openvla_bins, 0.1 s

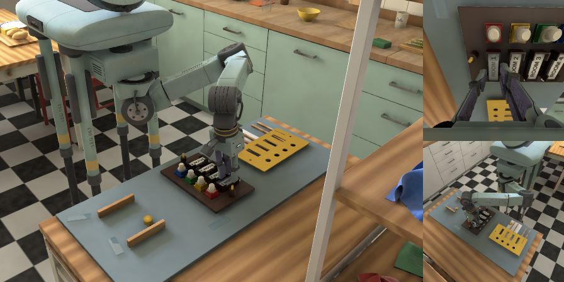R 52 92 1188, 9 79 60, -68 -39 62, 26. Base. Camera 770, 1 -85 -53

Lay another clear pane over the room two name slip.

128 124 123 128 128 128 56 128 128 128
